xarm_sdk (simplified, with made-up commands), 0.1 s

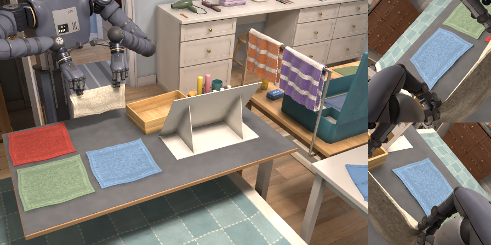R 409 -142 206, 0 0 -100, 100 5 0, 0, tips 16 31 124, 24 47 125, 6 46 125, -10 43 55, -22 42 51. L 452 23 205, 0 0 -100, -84 55 0, 0, tips 14 -35 125, 24 -49 125, 7 -51 127, -10 -43 56, -22 -42 51. Base. Camera 1759 -908 1004, -58 61 -53, 71 70 3
right.set_servo_cartesian([408.8, -141.6, 205.6, 179.8, -0.3, 92.9])
right.set_gripper_position(4)
right.move_thumb(16.5, 31.3, 123.9)
right.move_index(24.4, 47.5, 124.8)
right.move_middle(5.9, 46.2, 125.0)
right.move_ring(-10.0, 43.4, 55.5)
right.move_little(-21.7, 41.8, 50.6)
left.set_servo_cartesian([451.7, 22.7, 204.5, -179.9, -0.1, -123.0])
left.set_gripper_position(0)
left.move_thumb(14.3, -35.4, 125.1)
left.move_index(24.5, -49.3, 125.5)
left.move_middle(7.0, -50.8, 127.0)
left.move_ring(-9.9, -43.1, 55.8)
left.move_little(-21.7, -41.8, 51.1)
base.move(0.0, 0.0, 0.0)

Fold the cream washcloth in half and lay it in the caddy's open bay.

right.set_servo_cartesian([409.8, -129.0, 205.4, 179.8, -0.3, 93.4])
right.set_gripper_position(0)
right.move_thumb(18.6, 62.2, 111.1)
right.move_index(18.1, 32.5, 117.8)
right.move_middle(4.2, 32.7, 116.5)
right.move_ring(-10.3, 42.9, 55.5)
right.move_little(-21.4, 41.8, 50.6)
left.set_servo_cartesian([453.2, 38.2, 205.4, -180.0, -0.1, -122.5])
left.set_gripper_position(1)
left.move_thumb(18.9, -70.4, 108.5)
left.move_index(18.4, -32.4, 117.4)
left.move_middle(4.2, -33.1, 116.4)
left.move_ring(-10.3, -42.7, 55.7)
left.move_little(-21.1, -41.0, 51.7)
